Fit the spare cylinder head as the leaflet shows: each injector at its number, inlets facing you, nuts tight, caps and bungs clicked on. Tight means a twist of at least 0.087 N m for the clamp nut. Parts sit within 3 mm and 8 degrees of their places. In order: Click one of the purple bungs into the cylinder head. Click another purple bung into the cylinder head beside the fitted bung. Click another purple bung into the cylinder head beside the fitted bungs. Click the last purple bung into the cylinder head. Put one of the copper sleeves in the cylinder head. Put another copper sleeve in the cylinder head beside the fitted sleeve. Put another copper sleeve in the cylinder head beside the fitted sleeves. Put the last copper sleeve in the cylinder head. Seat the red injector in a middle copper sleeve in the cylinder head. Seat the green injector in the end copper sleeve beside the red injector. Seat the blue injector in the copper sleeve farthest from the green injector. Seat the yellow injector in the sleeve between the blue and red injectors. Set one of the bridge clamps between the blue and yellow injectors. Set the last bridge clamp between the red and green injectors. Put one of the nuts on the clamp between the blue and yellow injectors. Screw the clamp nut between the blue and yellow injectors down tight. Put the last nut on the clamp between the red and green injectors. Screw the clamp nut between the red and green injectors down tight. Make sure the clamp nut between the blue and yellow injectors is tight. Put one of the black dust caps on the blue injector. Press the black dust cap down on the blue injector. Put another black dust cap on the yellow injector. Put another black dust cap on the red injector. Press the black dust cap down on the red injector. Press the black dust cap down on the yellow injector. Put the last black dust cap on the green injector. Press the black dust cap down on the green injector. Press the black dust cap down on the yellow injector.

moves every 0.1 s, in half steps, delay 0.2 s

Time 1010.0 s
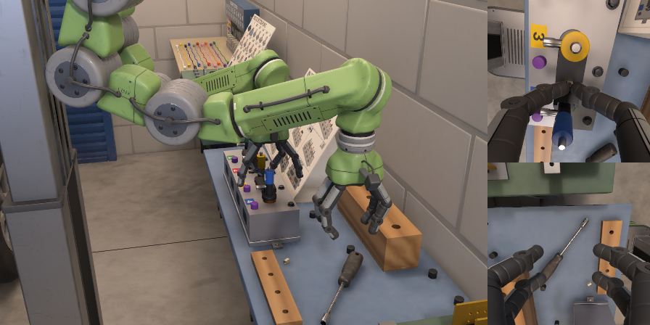C524 R546622453500600500402500482055t518464646i518535646m482536646r482464646e471571465 L514636537500600500592500539001t518509646i518492646m482426647r482574647e443593562

L506516509500420500500
L501526506500464500500
L493522497500524500500t500501499
L486514491500576500500t500498498i500502499
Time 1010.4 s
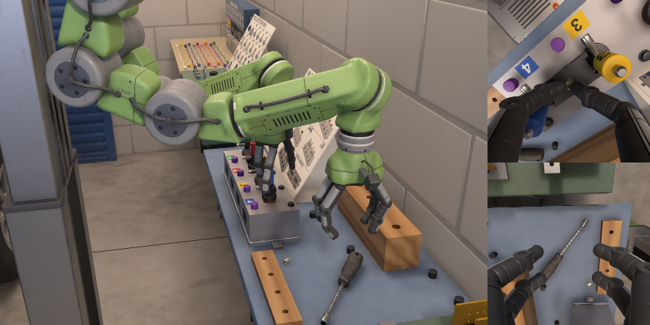C524 R546622453500600500402500482055t518464646i518535646m482536646r482464646e471571465 L516638539500600500545500589007t519511648i518489647m482426647r482574647e445595561

L483504489500602500500t500496497i500505498
L482504492500606500500t499493497i500507498
L483502496500606500500t499492497i500508498
L481502498498606500500t499490498i500509499
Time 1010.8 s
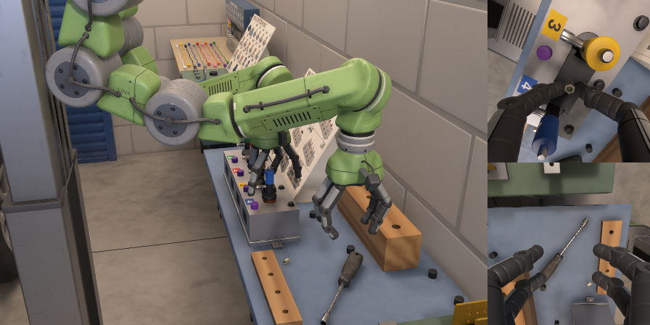C524 R546622453500600500402500482055t518464646i518535646m482536646r482464646e471571465 L514640537500600500589500545007t519511646i518489646m482426647r482574647e443594562

L480502502498608500500t500490498
L480502504500608500500t500489498i500511498
L481504508500606500500i500512496
L484502510500598500500t501490496i500514495
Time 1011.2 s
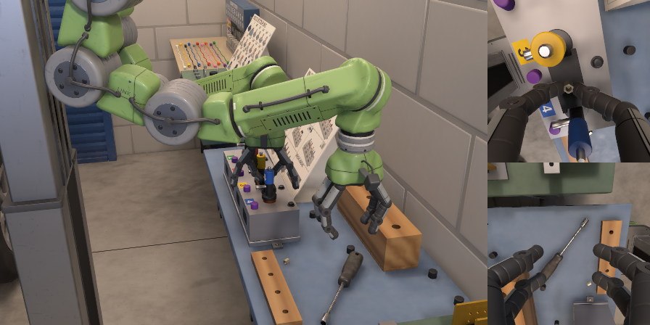C524 R546622453500600500402500482055t518464646i518535646m482536646r482464646e471571465 L511639536500600500598500479005t518510647i518489648m482426647r482574647e441593562

L490490508498560500500t501491494i500514494
L497476503498512500500
L505478497500450498500t499500498i500502498
L511486493502404498500i500502497
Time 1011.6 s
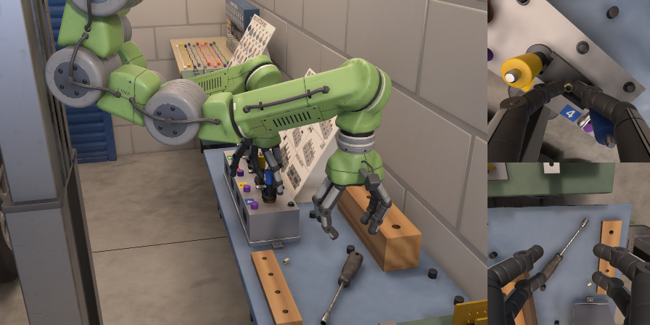C524 R546622453500600500402500482055t518464646i518535646m482536646r482464646e471572465 L509638538499600500574500432006t519510647i518489648m482426647r482574647e438592563

L515496495500384500500
L518498498500380500500t500502501i500499500
L517500502500378500500i500499501
L516500507500378500500
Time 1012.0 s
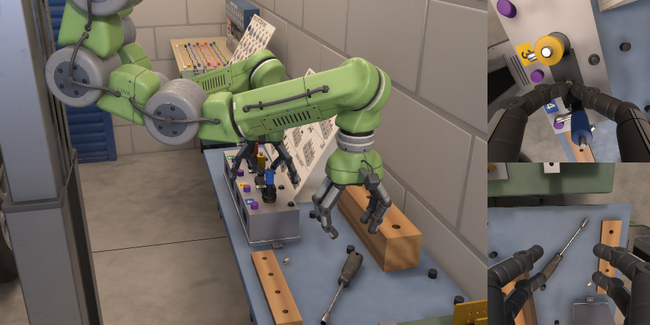C524 R546622453500600500402500482055t518464646i518535646m482536646r482464646e471571465 L512636537500600500600500494002t518509646i518491645m482426647r482574647e441592562

L513500511500378500500
L509498512500388500500
L504498509500428500500
hold
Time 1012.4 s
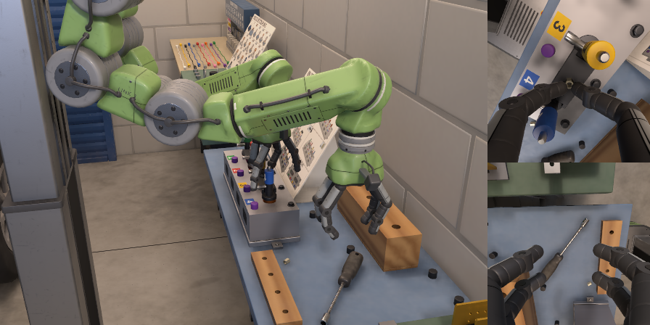C524 R546622453500600500402500482055t518464646i518535646m482536646r482464646e471571465 L515636538500600500560500580004t518510646i518490646m482426647r482574647e445595561

hold
hold
L498516502500490500500
L498528502
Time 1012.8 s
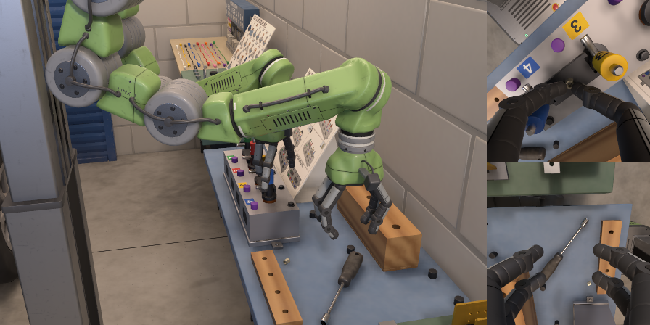C524 R546622453500600500402500482055t518464646i518535646m482536646r482464646e471571465 L516636539500600500550500587004t518510646i518490646m482426647r482574647e445595561

L495522497500530498500
L490512492500576500500t500497500i500502500
L486504491500598500500t500494500i500504500
L484504491500604500500t500492499i500505500
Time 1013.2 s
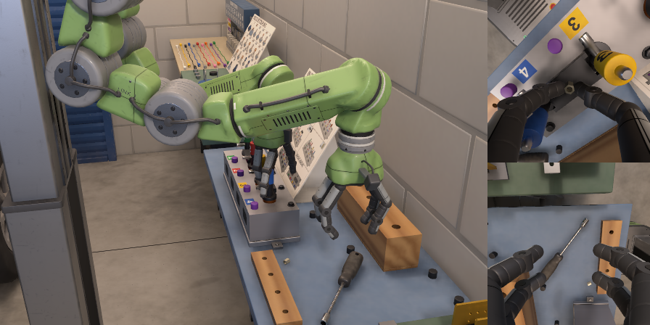C524 R546622453500600500402500482055t518464646i518535646m482536646r482464646e471571465 L515639538500600500567500574008t519512647i518488647m482426647r482574647e444595561

L480504494498606500500t500491498i500507499
L479506497498606500500t499491497i500509498
L480506500498606500500t499491495i500511496
L480506504500606500500t499492494i500513495
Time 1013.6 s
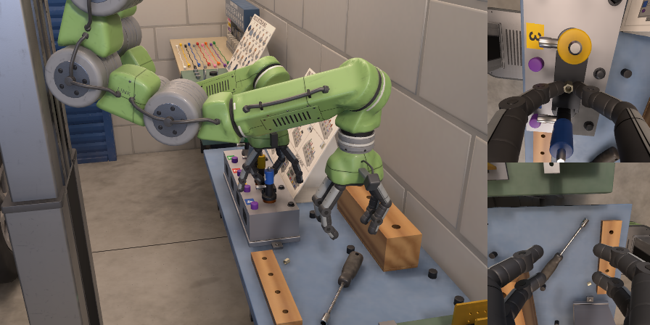C524 R546622453500600500402500482055t518464646i518535646m482536646r482464646e471571465 L513639537500600500599500517006t519510648i518488648m482426647r482574647e443594562

L481506508500606500500t499492493i500514494
L484502510500598500500t500492493i500514494
L491488506498558500500
L498474500498508500500
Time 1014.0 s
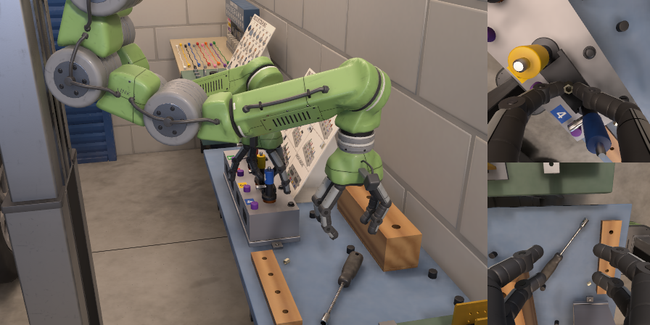C524 R546622453500600500402500482055t518464646i518535646m482536646r482464646e471571465 L509639537500600500583500444005t518511646i518490647m482426647r482574647e439593563

L507474496500450498500t501498502i500501500
L511486493500404498500t501502505i500501499
L515498493500382500500t500504505
L516500497500378500500t500502501
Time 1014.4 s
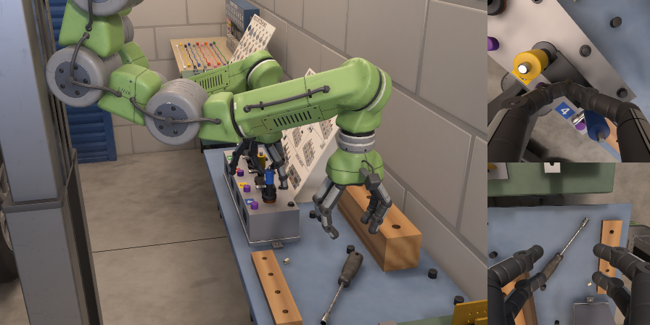C524 R546622453500600500402500482055t518464646i518535646m482536646r482464646e471571465 L510636537500600500588500452000t518507644i518492646m482426647r482574647e439592563

L517500502500378500500i500499501
L516498509500378500500
L513498511500380500500
L509502512500386500500
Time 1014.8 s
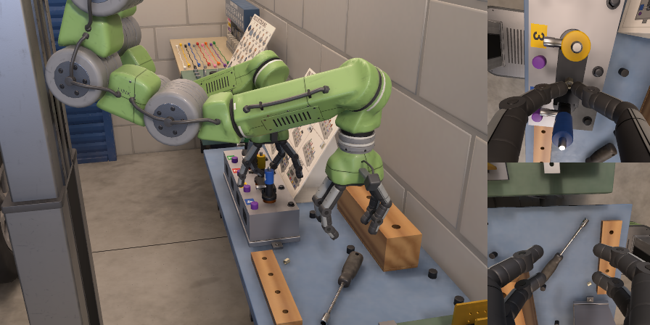C524 R546622453500600500402500482055t518464646i518535646m482536646r482464646e471571465 L514636537500600500587500549004t519510647i518490647m482426647r482574647e444594561

L506514509500418500500
L501526506500462500500
L496520499500526500500
L488514492500576500500t500497499i500502499
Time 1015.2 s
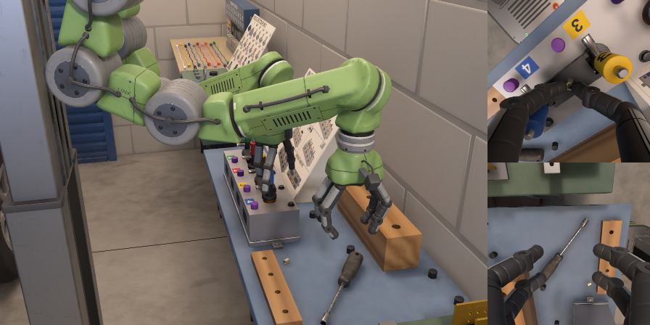C524 R546622453500600500402500482055t518464646i518535646m482536646r482464646e471571465 L516638539500600500546500589005t519511647i518490647m482426647r482574647e445596561

L483504489500600500500t500494498i500504498
L482504492500606500500t499492497i500506497
L481504496498608500500t499490497i500507497
L479504498498608500500t499489497i500509497
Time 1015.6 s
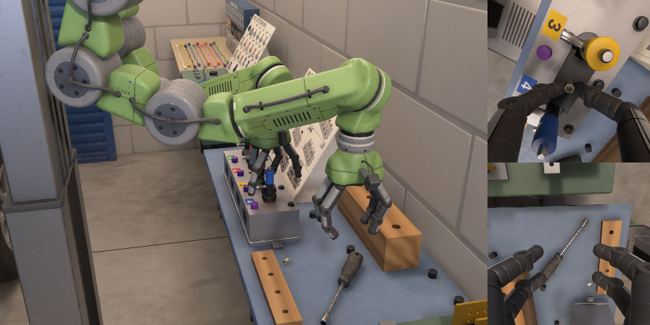C524 R546622453500600500402500482055t518464646i518535646m482536646r482464646e471571465 L514639537500600500589500545007t519511647i518488647m482426647r482574647e443595562

L480504500500606500500t499489496i500511496e483500506
L480504502500606500500t500490496i500513496e485502505
L481504506500606500500
L482502510500600500500t502492495i500512497
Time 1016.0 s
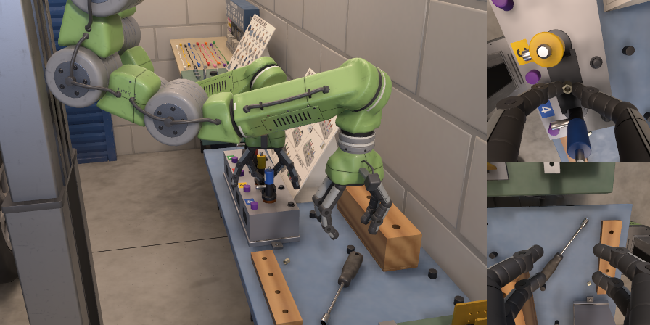C524 R546622453500600500402500482055t518464646i518535646m482536646r482464646e471572465 L511639536500600500598500480006t518509647i518487647m482426647r482574647e441595562

L490488508500560500500
L497476503498510500500
L506476499498450500500t499499500i500503498
L511488493500404500500t498504503i500504497
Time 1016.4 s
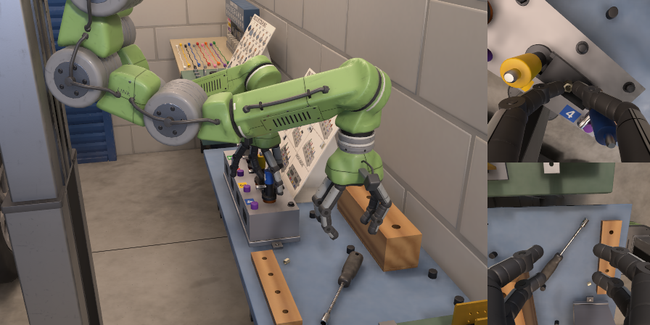C524 R546622453500600500402500482055t518464646i518535646m482536646r482464646e471572465 L509638537500600500573500432006t519509646i518488648m482426647r482574647e438594563

L515498495500384500500t499505503i500500499
L516500497500380500500i500499500
L515500503500378500500i500498501
L516498507500378500500
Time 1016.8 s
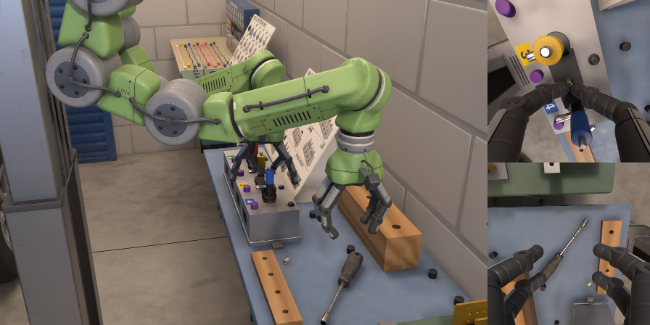C524 R546622453500600500402500482055t518464646i518535646m482536646r482464646e471572465 L512636537500600500600500494001t518509647i518492645m482426647r482574647e441594562

L513498511500378500500
L511502514500386500500
L506514509500420500500
L501526504500462500500
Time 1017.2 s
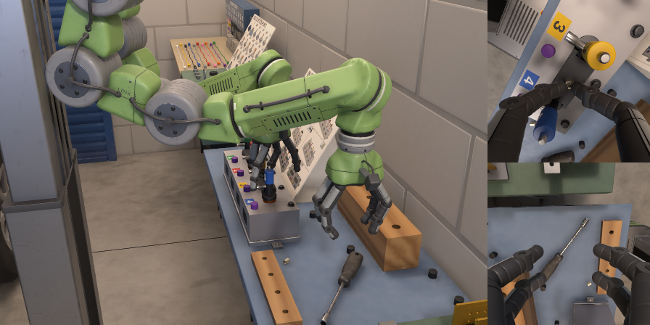C524 R546622453500600500402500482055t518464646i518535646m482536646r482464646e471572465 L515636538500600500567500574003t518510647i518491646m482426647r482574647e445596561

L493520497500524500500
L488512492500576500500t500497499
L485504489500602500500t500495498i500504500
L482504492500606500500t500493497i500506499
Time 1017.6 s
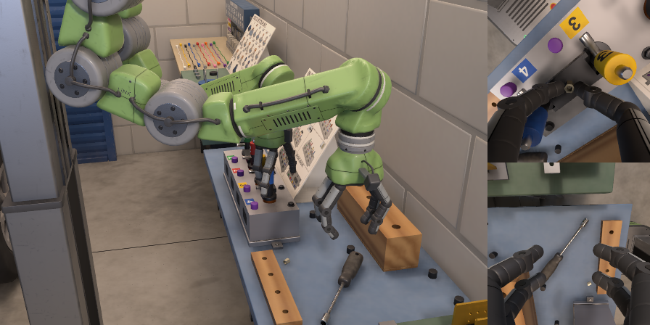C524 R546622453500600500402500482055t518464646i518535646m482536646r482464646e471572465 L516639538500600500559500581008t518512647i518488647m482426647r482574647e445597561

L481504496498608500500t500492496i500508498
L479504498498608500500t500491496i500509498
L480504502500606500500t500491496i500510497
L481504506500606500500t500490496i500511496
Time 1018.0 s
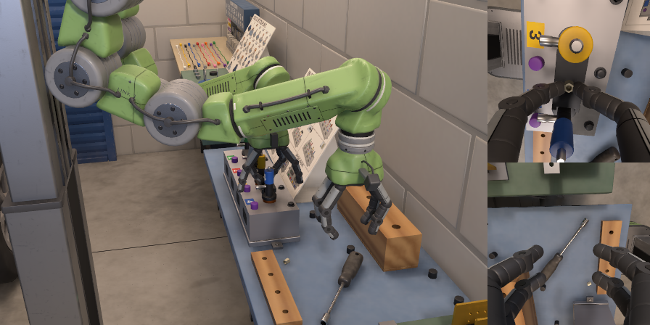C524 R546622453500600500402500482055t518464646i518535646m482536646r482464646e471572465 L513639536500600500598500517006t519510646i518489647m482426647r482574647e443596562

L483504508500608500500t499490497i500512496
L486502509500600500500i500513495
L492488508500560500500t499490497i500515494
L497476505498510498500
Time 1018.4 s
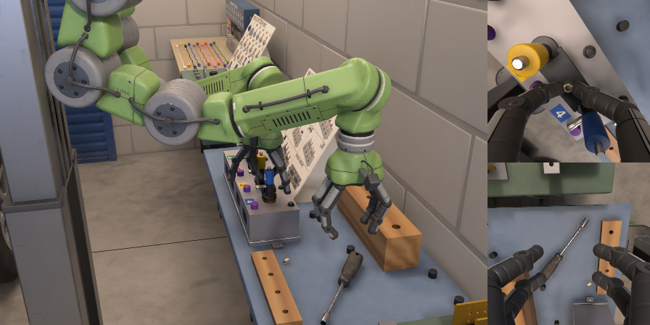C524 R546622453500600500402500482055t518464646i518535646m482536646r482464646e471571465 L509639537500600500583501445005t519509647i518489647m482426647r482574647e440595563

L505478497498450498500t501500499i500502499
L511488493500404500500t501501498i500503498
L515496495500384500500t501504500i500498500
L516500498500380500500t500502501
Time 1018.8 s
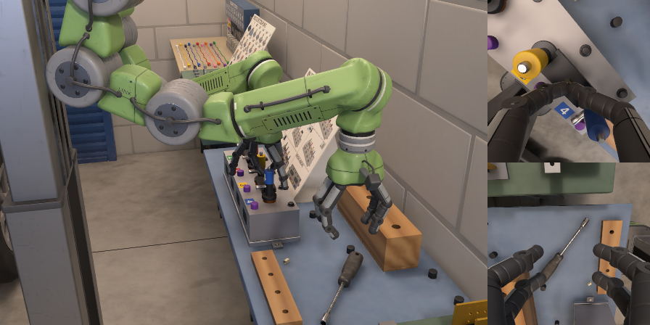C524 R546622453500600500402500482055t518464646i518535646m482536646r482464646e471572465 L510636537500600499593500462000t519508646i518492646m482426647r482574647e440594562

L515500503500380500500i500498501
L513500505500380500500t500500501
L512498510500378500500
L511498514500386500500
